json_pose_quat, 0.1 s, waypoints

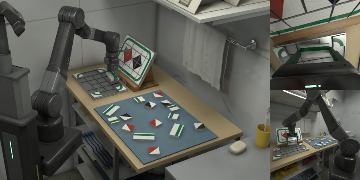R 614 -66 58, -1 1 -100, -68 -74 0, 100. Base. Camera -1330 -1089 1215, 79 36 -50, 42 -91 2
{"arm": {"position": [0.614, -0.066, 0.058], "rotation": [0.001, -0.932, 0.363, 0.005], "gripper": 0.100}, "base": [0.000, 0.000, 0.000]}

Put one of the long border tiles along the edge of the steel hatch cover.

{"arm": {"position": [0.636, -0.047, 0.044], "rotation": [0.002, -0.949, 0.316, 0.004], "gripper": 0.090}, "base": [0.000, -0.001, 0.000]}
